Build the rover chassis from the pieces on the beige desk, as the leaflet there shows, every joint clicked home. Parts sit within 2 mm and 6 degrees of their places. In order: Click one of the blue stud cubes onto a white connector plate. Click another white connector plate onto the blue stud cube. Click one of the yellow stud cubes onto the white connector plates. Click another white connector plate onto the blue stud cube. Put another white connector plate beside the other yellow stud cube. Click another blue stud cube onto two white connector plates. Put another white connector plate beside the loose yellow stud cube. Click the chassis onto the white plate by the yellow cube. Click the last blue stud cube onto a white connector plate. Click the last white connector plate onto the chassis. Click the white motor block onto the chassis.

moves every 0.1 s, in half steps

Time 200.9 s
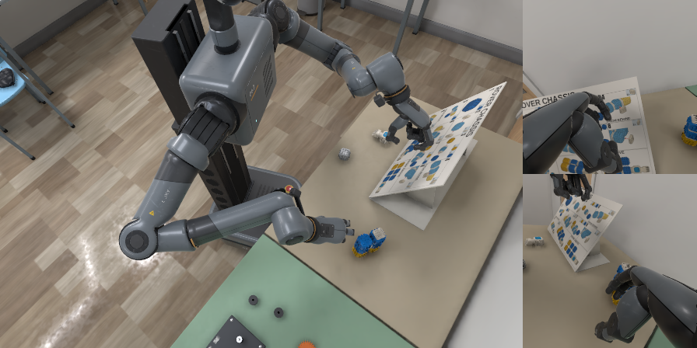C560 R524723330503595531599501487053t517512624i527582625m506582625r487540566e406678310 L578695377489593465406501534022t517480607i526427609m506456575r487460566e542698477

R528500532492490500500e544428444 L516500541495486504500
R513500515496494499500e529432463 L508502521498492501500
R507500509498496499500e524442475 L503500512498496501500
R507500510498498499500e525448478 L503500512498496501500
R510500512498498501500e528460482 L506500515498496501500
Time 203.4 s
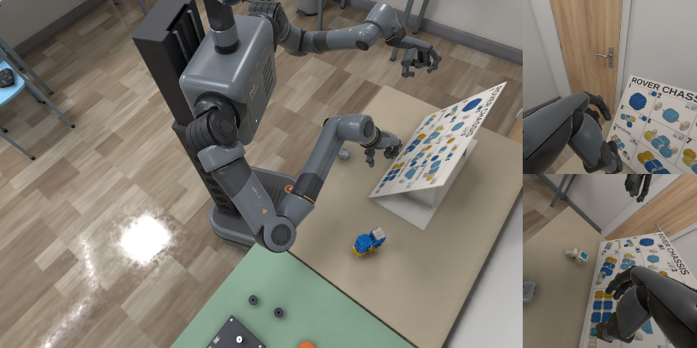C560 R570722386512596477587501549053t517512624i527582625m506582625r487540566e484696317 L604695445518579441404500472022t517480607i526427609m506456575r487460566e510707510

R564498580482474486500 L537504595495484497500
R564500580484476486500 L537508595495486497500
R563500582484476486500 L537514595496488499500
R557502586485476485500 L537524594496490499500
R547506586488478487500 L536532590498492499500
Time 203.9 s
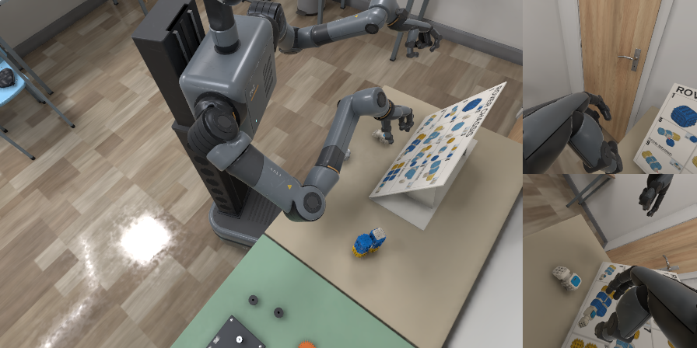C560 R587722409530589466573501568053t517512624i527582625m506582625r487540566e504692334 L614699471525576440408500461022t517480607i526427609m506456575r487460566e503707514

R524514591488478487500 L535542586498492499500
R496522590490478486500e522500550 L534550582499494498500e484496511
R459532574492480486500e501512525 L529562575499494498500
R426536554492482488500 L526566570
R415534539495484489500 L524564562499496498500
